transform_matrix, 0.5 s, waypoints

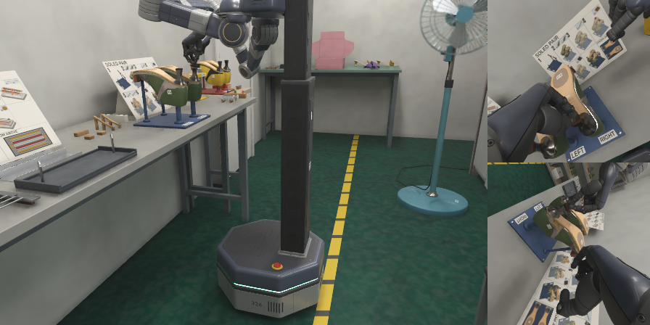R 435 -215 1124, 50 0 -87, 0 100 0, 27, tips 16 17 107, 16 76 107, 6 44 74, -10 40 66, -21 39 60. L 351 -4 1109, 1 -2 -100, -100 2 -1, 0, tips 15 -43 123, 23 -49 125, 5 -48 123, -10 -42 58, -22 -41 53. Base. Camera -396 1522 1203, 31 -89 -32, -95 -32 -3
right matrix: -0.866 -0.002 0.500 0.435 -0.001 1.000 0.002 -0.215 -0.500 0.001 -0.866 1.124; gripper: 0.027; thumb: 0.016 0.017 0.107; index: 0.016 0.076 0.107; middle: 0.006 0.044 0.074; ring: -0.010 0.040 0.066; little: -0.021 0.039 0.060
left matrix: -0.019 -1.000 0.009 0.351 -1.000 0.019 -0.015 -0.004 0.015 -0.009 -1.000 1.109; gripper: 0.000; thumb: 0.015 -0.043 0.123; index: 0.023 -0.049 0.125; middle: 0.005 -0.048 0.123; ring: -0.010 -0.042 0.058; little: -0.022 -0.041 0.053
base: 0.000 0.000 0.000

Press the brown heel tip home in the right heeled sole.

right matrix: -0.866 -0.002 0.499 0.436 -0.002 1.000 0.002 -0.215 -0.499 0.001 -0.866 1.123; gripper: 0.028; index: 0.016 0.076 0.108; ring: -0.010 0.040 0.065
left matrix: -0.053 -0.999 -0.004 0.351 -0.997 0.053 -0.051 -0.001 0.051 0.001 -0.999 1.096; thumb: 0.017 -0.058 0.117; index: 0.021 -0.042 0.122; middle: 0.005 -0.043 0.121; ring: -0.010 -0.043 0.055; little: -0.022 -0.042 0.052
